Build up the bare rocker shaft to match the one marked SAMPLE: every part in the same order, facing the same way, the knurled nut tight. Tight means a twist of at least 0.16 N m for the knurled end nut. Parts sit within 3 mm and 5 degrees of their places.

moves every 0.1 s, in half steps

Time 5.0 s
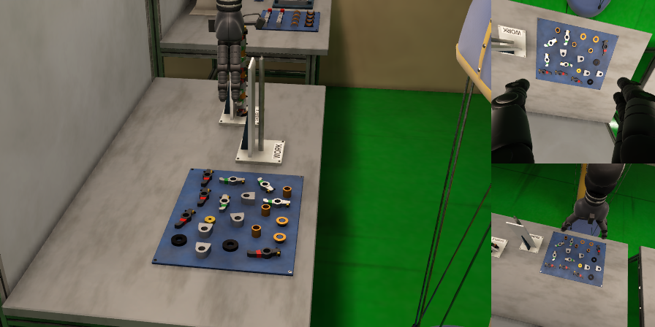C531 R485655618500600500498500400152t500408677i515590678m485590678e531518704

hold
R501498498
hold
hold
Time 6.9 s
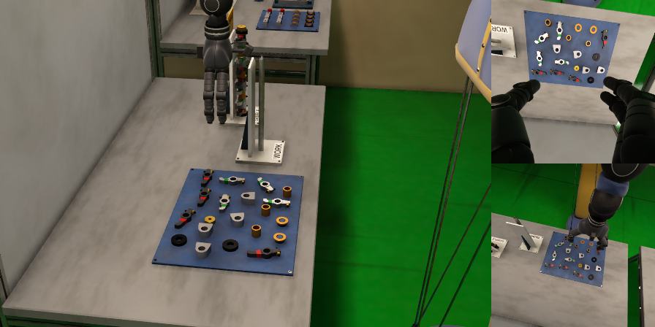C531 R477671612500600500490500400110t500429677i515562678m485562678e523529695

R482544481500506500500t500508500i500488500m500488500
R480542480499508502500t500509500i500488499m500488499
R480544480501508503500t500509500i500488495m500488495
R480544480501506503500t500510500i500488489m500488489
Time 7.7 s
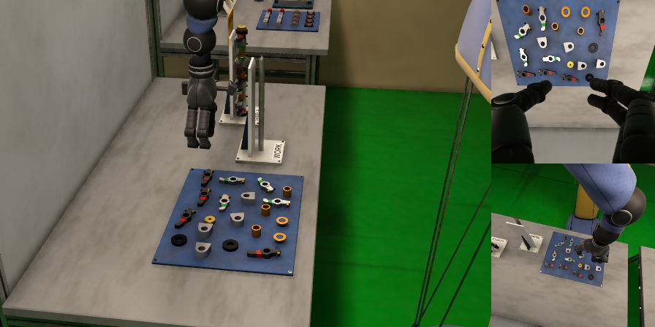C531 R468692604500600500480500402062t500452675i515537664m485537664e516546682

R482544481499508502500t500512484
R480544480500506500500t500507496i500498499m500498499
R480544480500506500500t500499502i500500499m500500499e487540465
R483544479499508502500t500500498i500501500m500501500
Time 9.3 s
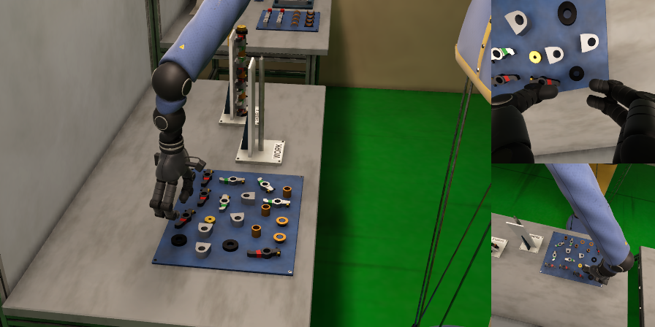C531 R449733588501600500461500408048t500464659i515535661m485535661e510583654

R494540491e505536470
R499532494499502502500e502528475
R501522498e501528484
R503514499
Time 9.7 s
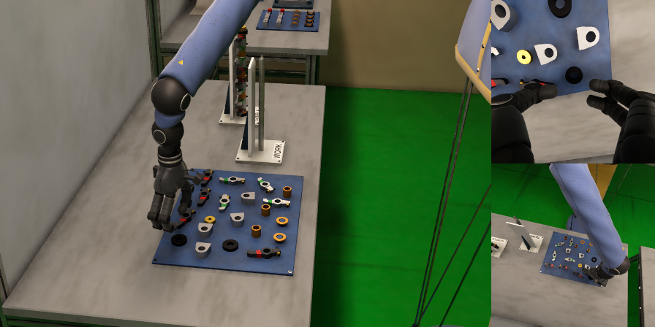C531 R448741587500600500459500409048t500464659i515535661m485535661e511588649

R501506498
R501500498
hold
hold
hold
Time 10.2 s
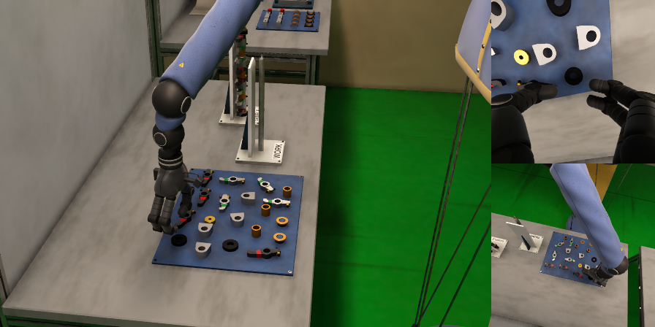C531 R448742587500600500459500409048t500464659i515535661m485535661e511589649

hold
R504494498
hold
hold
hold
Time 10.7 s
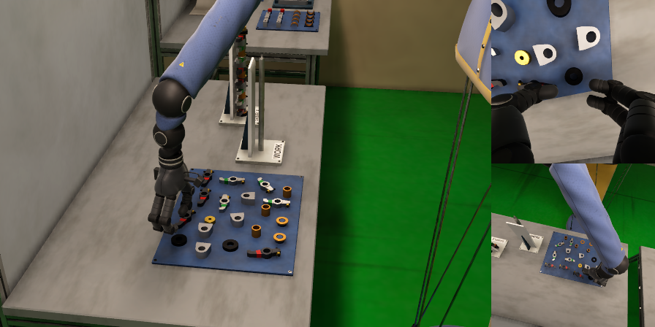C531 R448742587500600500459500409048t500464659i515535661m485535661e511589650

R508508496
R512522493
R512534493
R511536495e507546483
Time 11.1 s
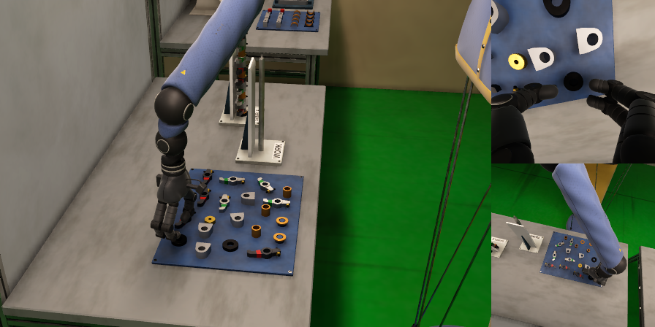C531 R450747586500600500459500409048t500464659i515535661m485535661e511593648

R508534496e511552488
R504528498e509544487
R504520498502500501500e509530487
R504510498
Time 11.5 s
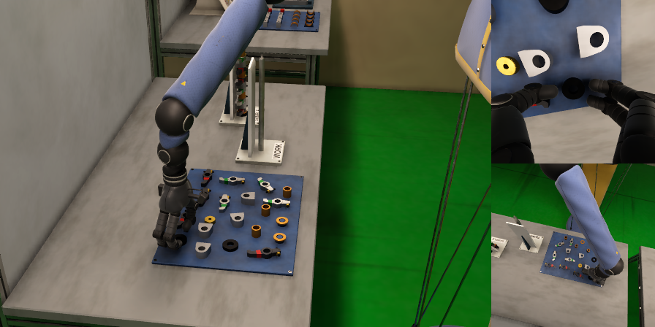C531 R451754586500600500459500409048t500464659i515535661m485535661e513600647

hold
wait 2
R501498498
hold
R501500498
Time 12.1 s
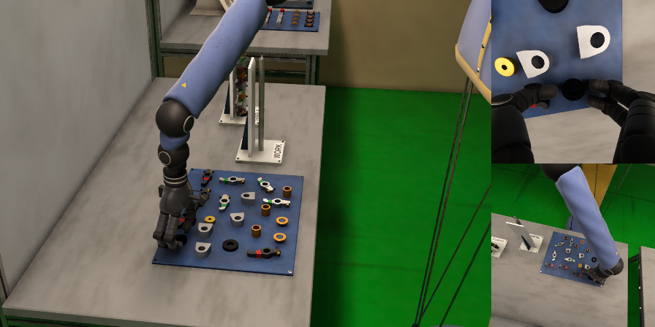C531 R451754586500600500459500409048t500464659i515535661m485535661e513601647

R501500498
R503502499
R503502499
R503502499
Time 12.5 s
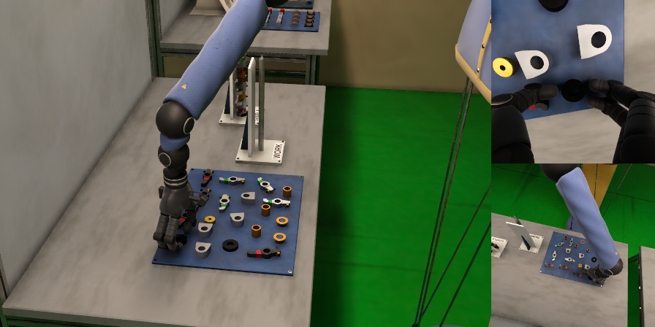C531 R451755586500600500459500409048t500464659i515535661m485535661e514602646

R501502498
R501502498
R503502499
R503502499
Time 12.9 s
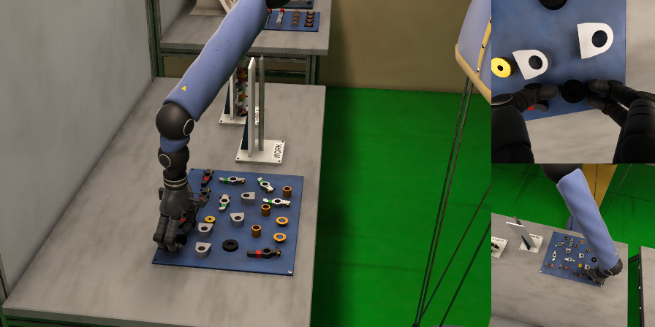C531 R450756586500600500459500409048t500464659i515535661m485535661e514603646

R503502499
R503496499
R504496498i500501501m500501501
hold
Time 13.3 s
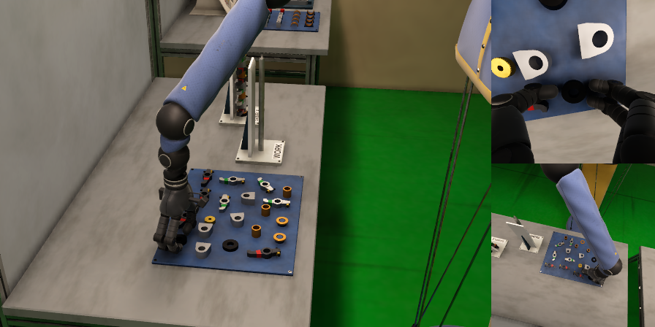C531 R451756586500600500459500409048t500464659i515535661m485535660e514603646

hold
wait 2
R501494496t500502500i500498499m500498499
R499490494t500505500i500495499m500495499
R499490494t500504500
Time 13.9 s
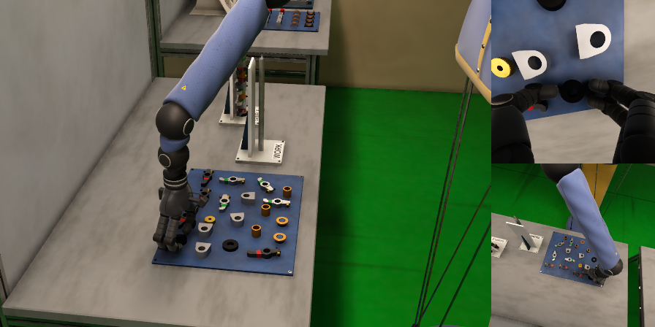C531 R450756585500600500459500409045t500466659i515533660m485533660e514602646

Ri500495500m500495500
Rt500506500i500495500m500495500
Ri500495500m500495500
Rt500499500i500495500m500495500
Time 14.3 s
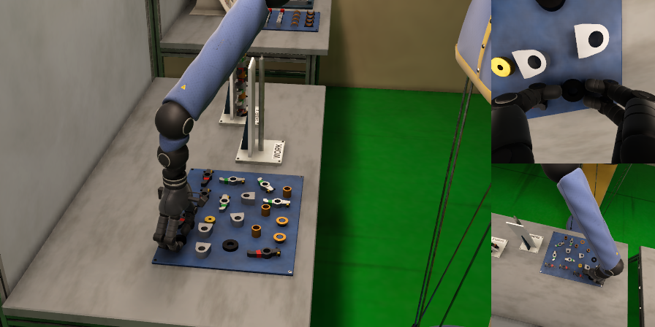C531 R450755585500600500459500409033t500472659i515527660m485527660e514602646

Rt500497500i500495500m500495500
Ri500495500m500500499
Ri500495500m500502500
Ri500495500
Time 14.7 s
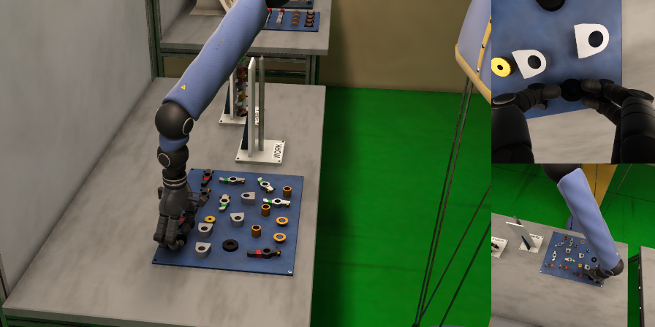C531 R450755585500600500459500409033t500469659i515522660m485526660e514602645

Rt500502499i500500499m500499500
Rt500505499i500499499m500497499
Rt500504499i500500499
Ri500498499
R503496499t500504499i500497499m500497499
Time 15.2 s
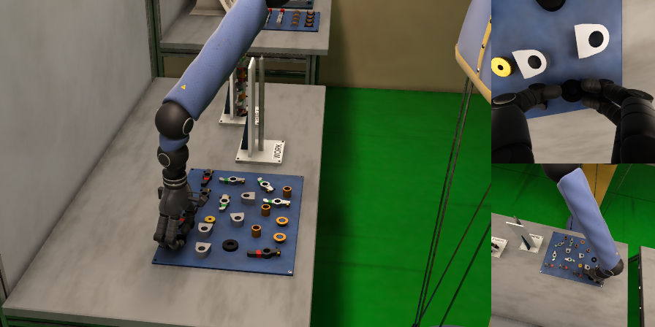C531 R450755585500600500459500409031t500470659i515522660m485525660e514602646

R503488499t500507498i500495498m500495499
R501476498t500510496i500492497m500493497
R502460501m500492497
R506448506t500511496i500491497m500491497
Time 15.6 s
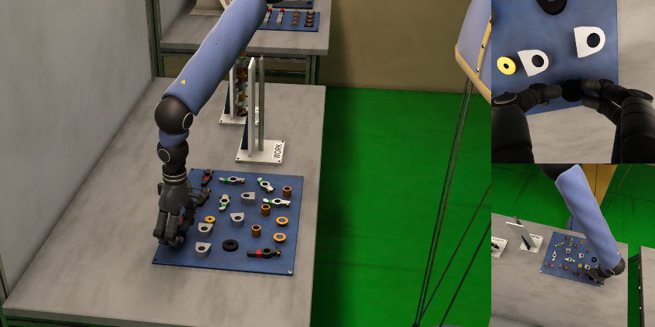C531 R450751585500600500459500409031t500470659i515522660m485525660e513599648

R512436522500498500500t500512495i500490496m500490496
R519426537498494499500t500513494m500489496e491444557
R526420558498492499500t500514493i500489495m500489495e495436576
R531422569501492498500e504434582
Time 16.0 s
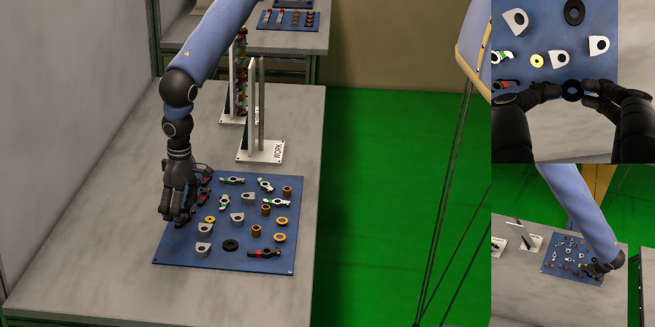C531 R454736593499600500463500407030t500470660i515521661m485525660e512586662

R534424575501492498500e509436585
R537424575499490497500
R537424575499490497500
R535424574501492498500
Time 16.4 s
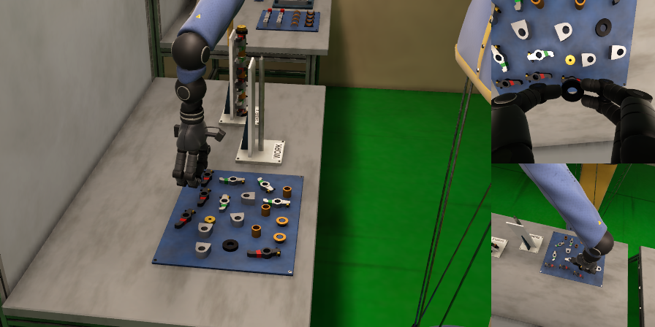C531 R461720610499600500469499405030t500470660i515521661m485525660e515571683

R535426574501492498500e524442576
R534424575501490498500e530440575
R534424575501490498500e534442575
R537426575501492496500e538444573
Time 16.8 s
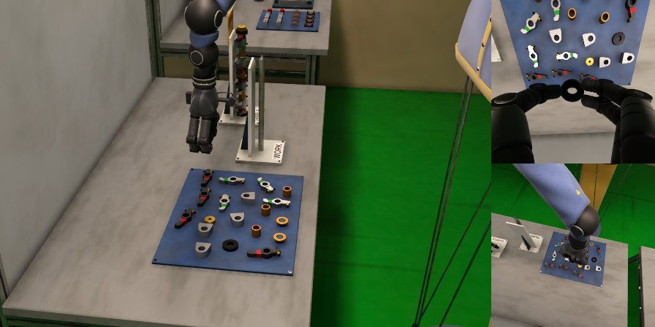C531 R468704627499600500476499403030t500470660i515521661m485525660e522557702

R537426575501492496500
R534424575501490498500
R534424575501490498500
R535426574501492498500e551450565
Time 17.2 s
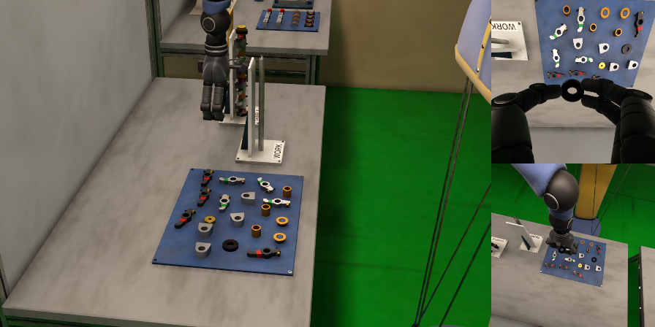C531 R476689644499600500482499402030t500470660i515521661m485525660e533546718

R535424574501492498500e558468572
R535424574501490498500e565488579
R536428576501490498500
R535430578501492498500
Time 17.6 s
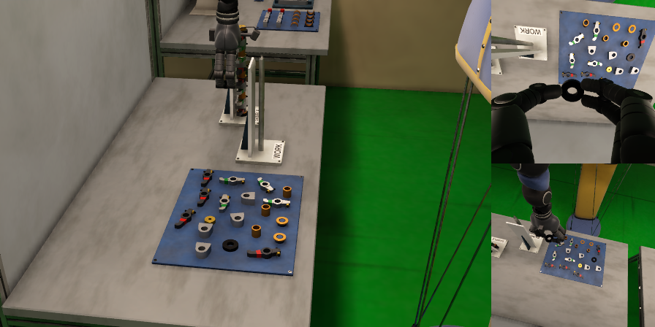C531 R483673660499600499489499401030t500470660i515521661m485525660e548539736

R535434581501492498500
R539442583502492497500e570478558
R542452588502492497500e574484559
R545462592501492498500e580494560
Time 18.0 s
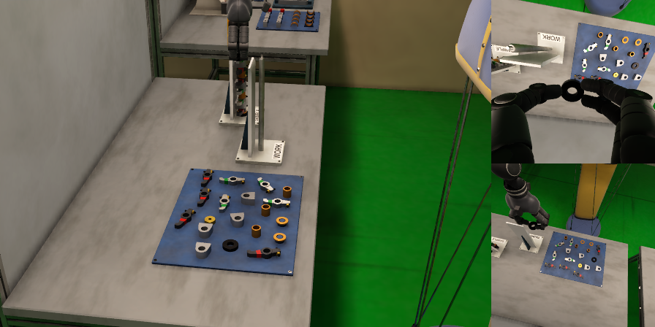C531 R491661679500600500495500400030t500470660i515521661m485525660e564534750

R544474596501494498500e581504559
R544484596501494498500e581514556
R541496590501494498500e575520550
R537506578503496499500e563522539
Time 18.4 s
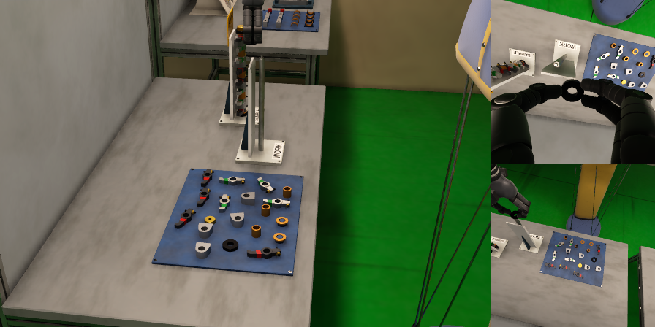C531 R499657698500600499500499400030t500470660i515521661m485525660e583536763

R522518546503498499500e533520522
R509524516e504514505
R501520498e492506497
R501510496e497508501
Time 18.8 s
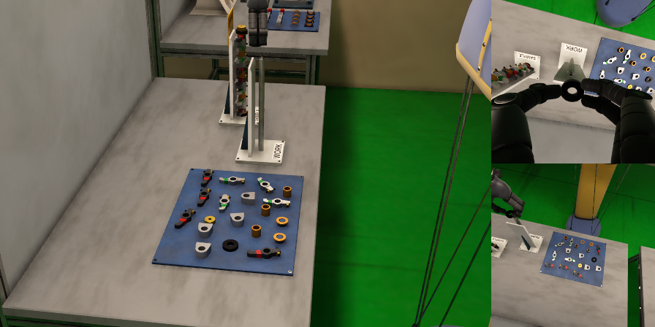C531 R503662707500600500501500400030t500470660i515521661m485525660e586539765

Re500506500
hold
hold
hold
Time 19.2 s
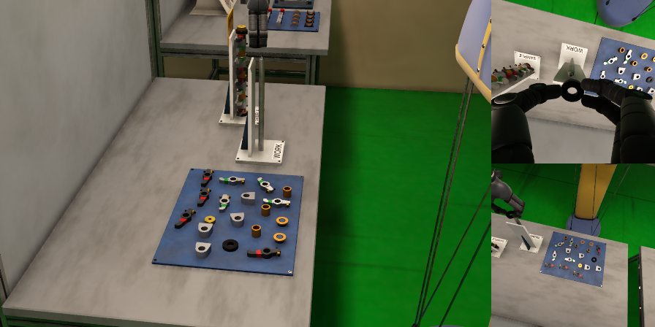C531 R503663707500600500501500400030t500470660i515521661m485525660e587539765

hold
hold
hold
R502496497
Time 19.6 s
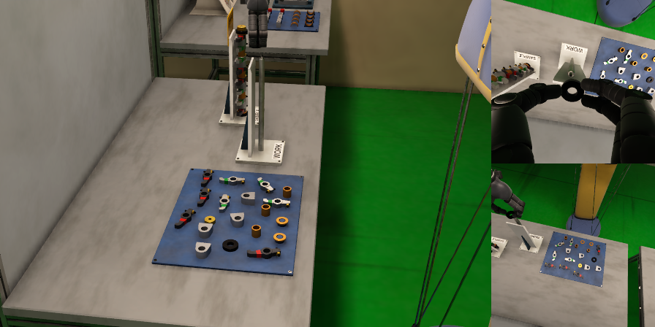C531 R503663707500600500501500400030t500470660i515521661m485525660e586539765

hold
R502496497
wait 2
R514508500t500515492
R525518502
R527520503
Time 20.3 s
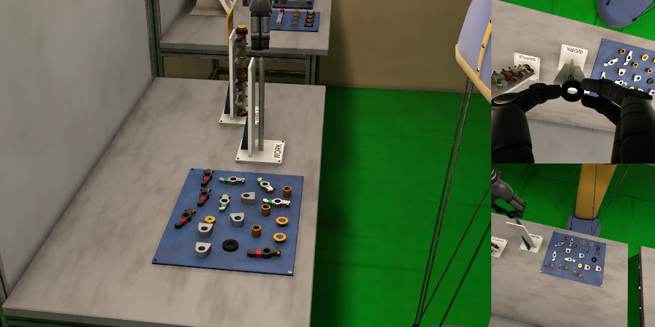C531 R505665707500600500501500400030t500470660i515521661m485525660e588540766

R521518502
R510516499
R504514498
R501514496
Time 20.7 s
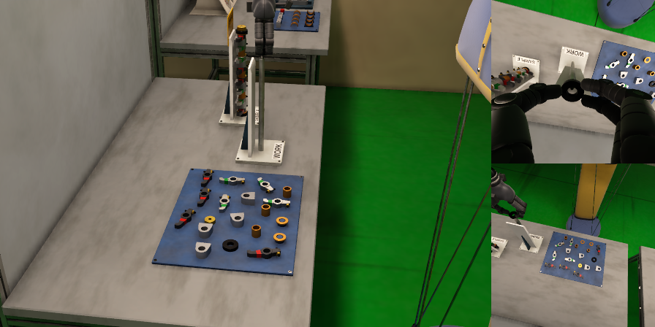C531 R508670708500600500501500400030t500470660i515521661m485525660e589543767

R502518497e501522506
R504518498e501528506
R504516501e501522503
R501514498e501518503
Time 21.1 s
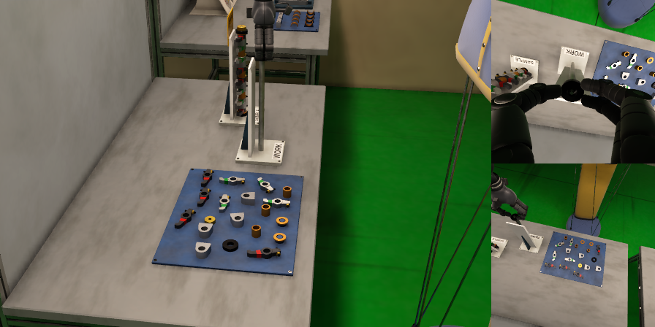C531 R508674708500600500501500400030t500470660i515521661m485525660e588547767

R502514497e499514502
R502506497
hold
hold
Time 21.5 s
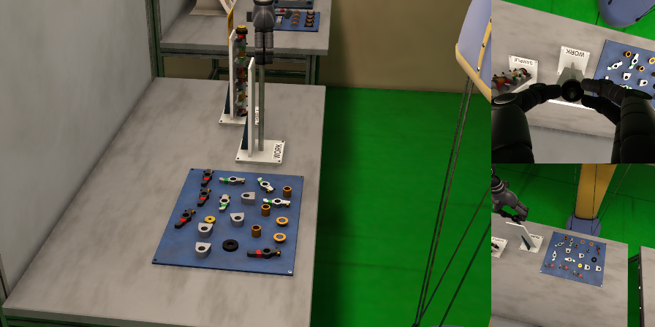C531 R508677708500600500501500400030t500470660i515521661m485525660e588548767

R504510498500500507500t500514493i500491497m500490496e518526512
R504526498499500516500t500511494i500493498m500492497e539546524
R506536499499500523500t500510494i500494498m500493497
R506538499499500531500t500509495i500495498m500494497
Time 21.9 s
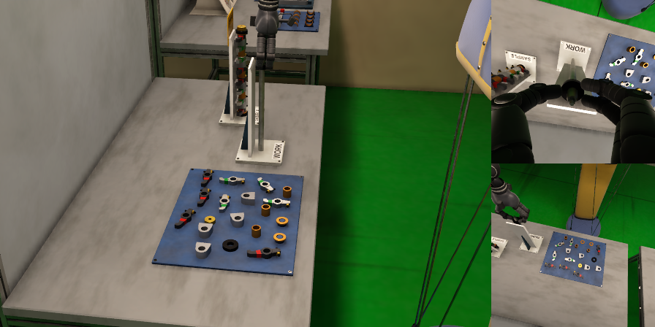C531 R508682708491600500501500400030t500471660i515522661m485525661e594554771

R507538497500500533500t500507496i500496498m500494497
R508536496500500533500m500495497e577548529
R506540494500500533500t500506497m500495498e576550526
R507546497499500531500e568542521
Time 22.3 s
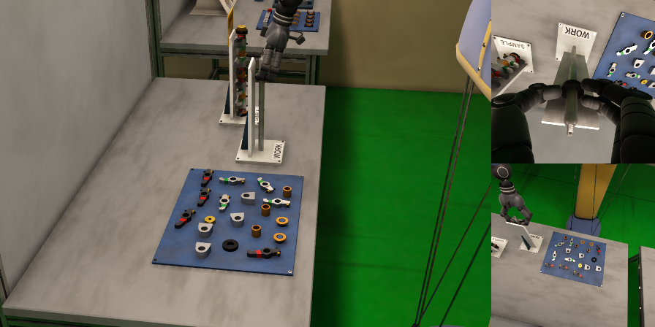C531 R508691708468595500501500400031t500470659i515521661m485525660e608564776

R504558498498500521500i500497499
R504576498t500506497
R502584497
R502584497
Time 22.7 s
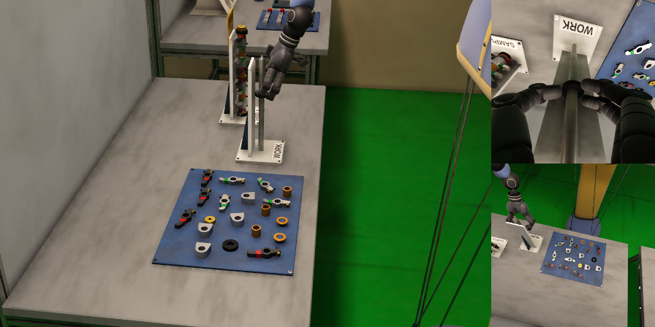C531 R508707708460592500501500400031t500470659i515522661m485525661e608570776

R504584498e468530486
R504586498e464530486
R504584498t500505498m500496498e462530485
R504584498
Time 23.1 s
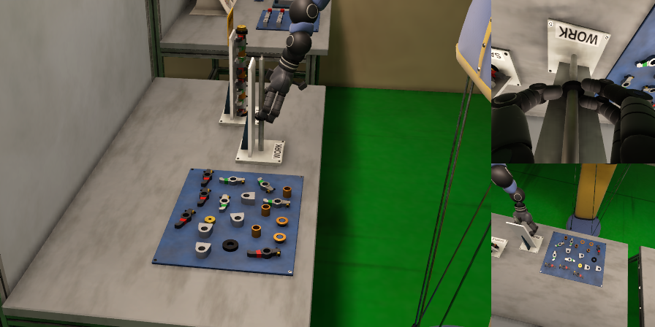C531 R508727709460591500501500400028t500471659i515522661m485521659e600576773

R502584497
R502582497
R502570497e479548484
R502558497e489546488
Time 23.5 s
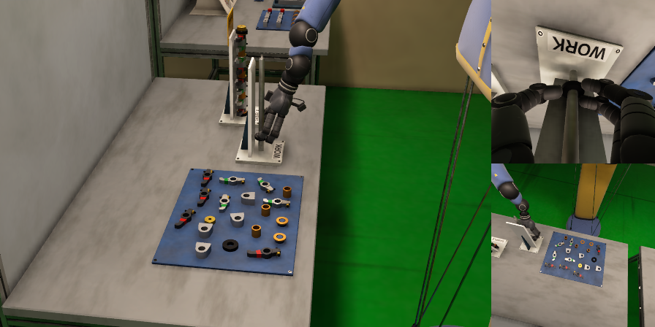C531 R508745709460591500501500400028t500471659i515522661m485521659e593585769

R504540498
R502526497
R502516497
R502508497
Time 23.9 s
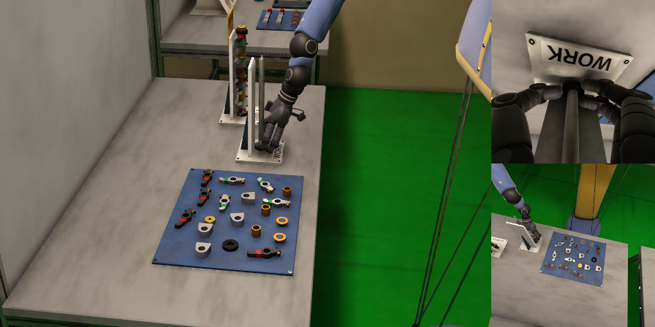C531 R508752708459591499501500400028t500471659i515522661m485521659e592590767

R502502497
hold
hold
Rt500503499
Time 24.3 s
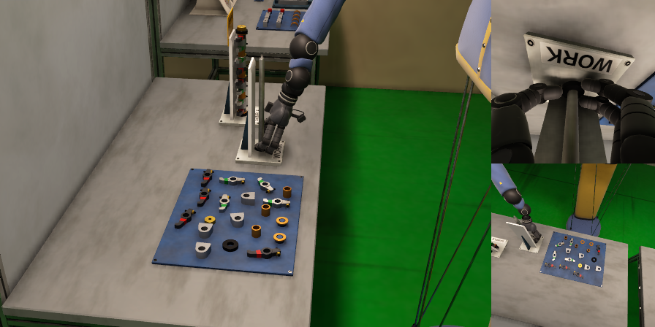C531 R508753708459591499501500400028t500471659i515522661m485521659e591591767

Rt500501500i500499500
Rt500499500i500501500m500501500
Rt500498500i500503500m500502500
Rt500496500i500504500m500504500
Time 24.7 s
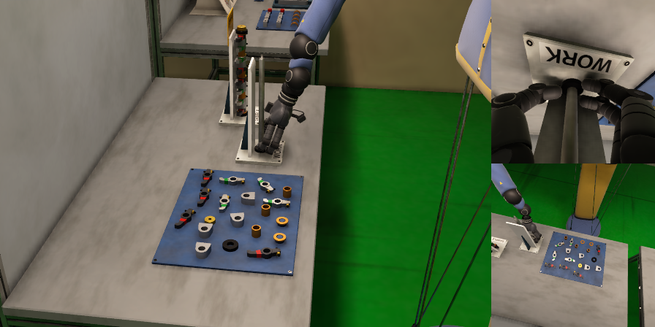C531 R508753708459591499501500400031t500470659i515523661m485522659e591591767

Rt500492500i500511499m500510500
Rt500494500i500511499m500511501
Rt500497500i500508499
hold
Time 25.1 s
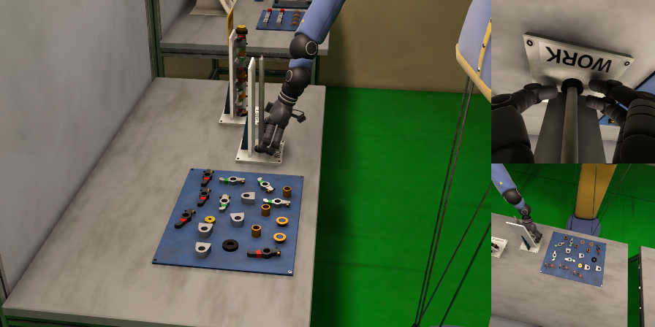C531 R508753708459591499501500400047t500464659i515534660m485533660e591591767

hold
Rt500501500
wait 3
R516492498t500502500i500497500m500498501e517504507
R533486498t500501500i500499500m500499500e539510514
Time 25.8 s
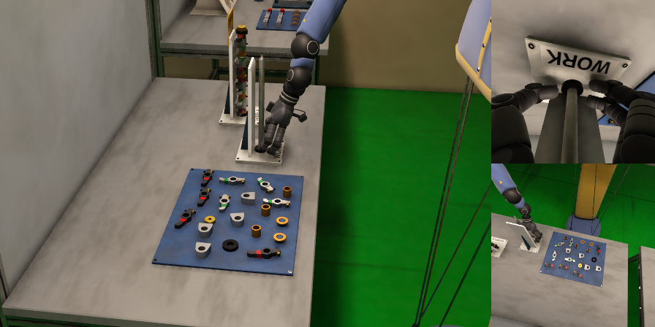C531 R510752708459591499501500400045t500465659i515533660m485533660e593591768

R549480499t500502500i500498500m500498500
R555476493500498500500t500503499i500497499m500497499
R545468465503494495500t500501500i500499500m500499500
R529464435504490491500
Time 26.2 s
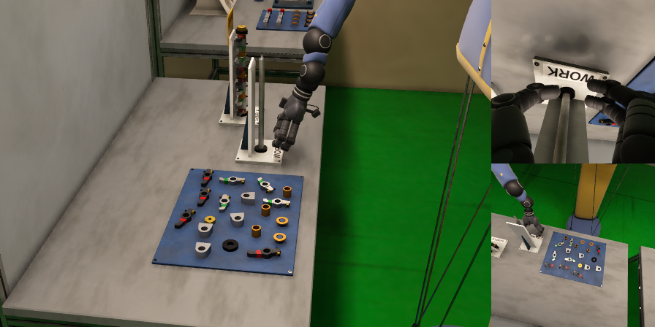C531 R520748705461592499503501400041t500467658i515531660m485531660e601589771

R505464410506488487500e444496480
R489466401507486486500e418502465
R483466395507484483500e406506454
R485466396507484483500e402504449
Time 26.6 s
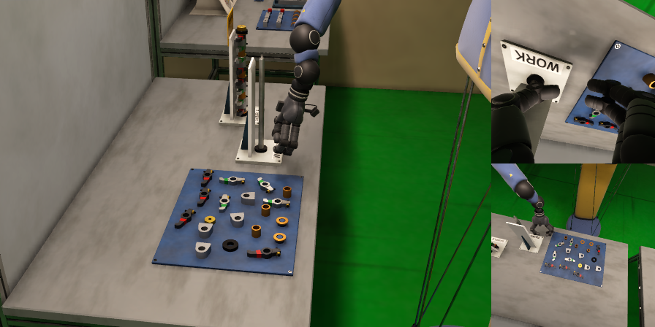C531 R519740683471596499515504401042t500467659i515532660m485531660e586590765

R486470395505484484500e397502442
R489476394504484486500e398506433
R491484394504482486500e402510428
R494490390505482489500e405514423
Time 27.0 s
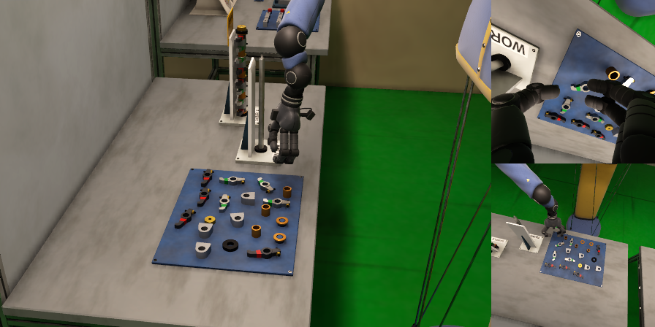C531 R517736660480598499528505404042t500467659i515532660m485531660e565591751

R496494390504484491500e410516419
R500498392504484491500e415518415
R501502393504482491500e422520412
R501502393504482491500e426520408
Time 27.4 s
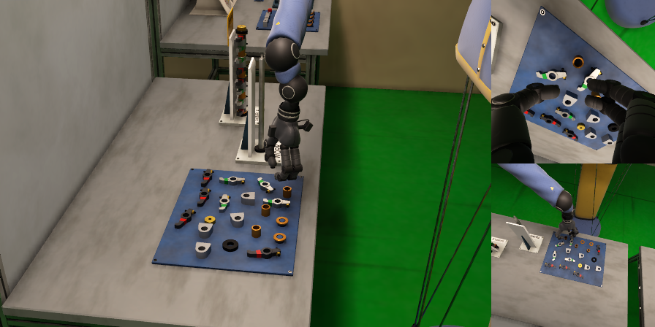C531 R517737636487599500541505409042t500467659i515532660m485531660e546595732

R501502393503482492500e432518407
R501502393503484492500e436516408
R501500393503484492500e443520405
R500500392503482492500e447518403
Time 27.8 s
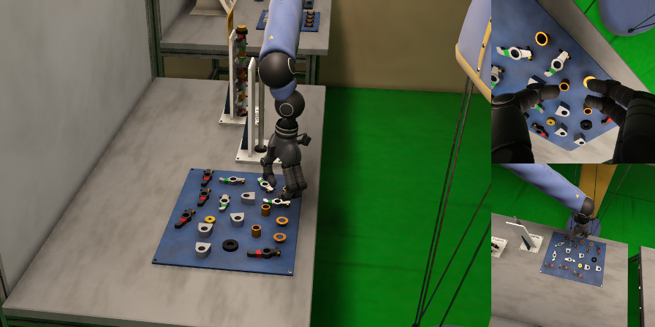C531 R517737616492600500551504414042t500467659i515532660m485531660e532599711

R501502393501482491500e453516404
R500502395500484493500e459514406
R502508403500484493500e468518411
R502514417501486496500e477520422
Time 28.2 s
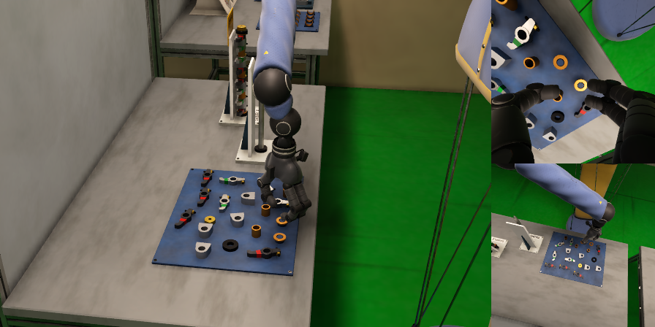C531 R517739591499600500563501422042t500467659i515532660m485531660e522602689

R501524443499492497500
R501530469499496497500
R502528489
R502516497
